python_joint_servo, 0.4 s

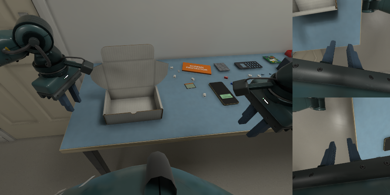R joints 94 69 -84 134 -83 96 -35, 324 -249 147, 2 0 -100, 98 19 2, 28. L joints 80 62 -70 122 -88 103 -40, 377 253 140, -1 1 -100, -99 17 1, 28. Torso joints 331. Base. Head 4 46. Camera 109 5 460, 69 5 -72, 7 -100 0
right.servo_j([1.649, 1.209, -1.458, 2.343, -1.442, 1.673, -0.619])
right.gripper.move(0.028)
left.servo_j([1.398, 1.082, -1.221, 2.123, -1.532, 1.790, -0.706])
left.gripper.move(0.028)
torso.move(0.331)
base.move(0.000, 0.000, 0.000)
head.move(0.072, 0.802)

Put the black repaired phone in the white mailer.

right.servo_j([1.649, 1.212, -1.457, 2.337, -1.428, 1.678, -0.607])
left.servo_j([1.398, 1.080, -1.223, 2.124, -1.535, 1.791, -0.709])
